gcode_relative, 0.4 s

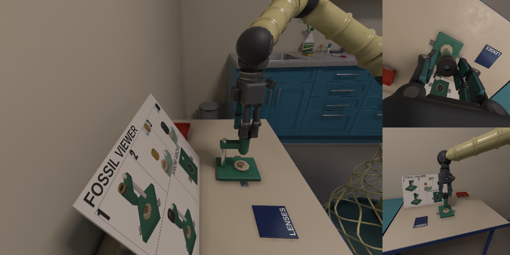R 817 -34 169, -1 0 -100, 5 100 0, 48. Camera 1042 437 456, -11 -87 -49, -99 14 -4

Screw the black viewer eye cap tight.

G91 G1 X0.8 Y0.0 Z0.4 A0.4 B-0.2 C46.7 S48.1
